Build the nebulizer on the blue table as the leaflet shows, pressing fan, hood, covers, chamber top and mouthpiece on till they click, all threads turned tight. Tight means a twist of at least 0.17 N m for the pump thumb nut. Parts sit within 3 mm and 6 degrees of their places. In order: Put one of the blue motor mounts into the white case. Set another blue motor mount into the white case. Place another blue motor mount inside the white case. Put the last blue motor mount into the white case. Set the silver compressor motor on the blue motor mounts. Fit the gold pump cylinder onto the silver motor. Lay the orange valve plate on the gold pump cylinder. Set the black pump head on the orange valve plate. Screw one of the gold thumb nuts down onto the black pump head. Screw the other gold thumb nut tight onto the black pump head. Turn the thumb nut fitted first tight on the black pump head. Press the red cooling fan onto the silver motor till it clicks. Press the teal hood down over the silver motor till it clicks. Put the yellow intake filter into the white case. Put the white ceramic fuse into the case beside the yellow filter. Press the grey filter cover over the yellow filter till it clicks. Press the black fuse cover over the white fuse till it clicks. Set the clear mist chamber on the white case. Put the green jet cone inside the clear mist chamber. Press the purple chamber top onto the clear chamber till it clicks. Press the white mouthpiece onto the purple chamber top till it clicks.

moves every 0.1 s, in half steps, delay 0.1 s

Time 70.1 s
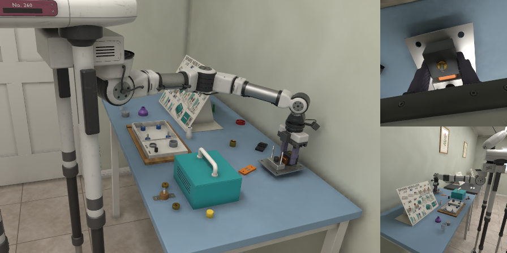C524 R601650529501600501548500412044e516585561

R408452544498468501500
R408456544499466503500
R405456544499466503500
R405456544498468501500
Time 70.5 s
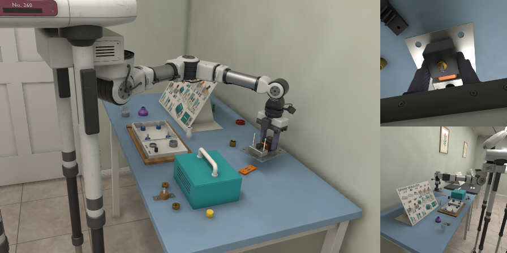C524 R582642538500600500567500426044e500580576

R405458544498468501500
R406460545498468501500e413488549
R404466546499466503500e410492543
R402470546499466503500e401486539
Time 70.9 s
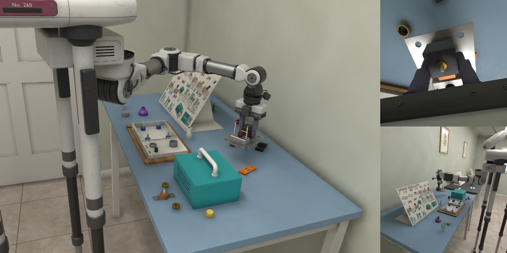C524 R562634547500600500583500444044e481577587

R400476546500468500500
R400482546500468500500
R401486548498466501500
R401492548498466501500
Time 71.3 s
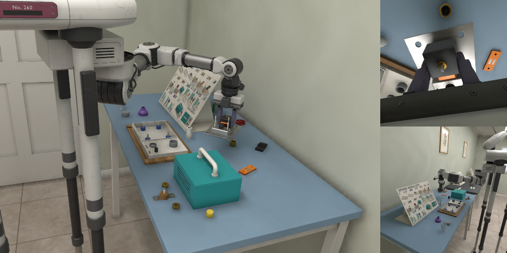C524 R541631557500600501594500465044e458574593

R401494548498468501500
R400496546498468501500
R400496546498468501500
R400500546498466501500
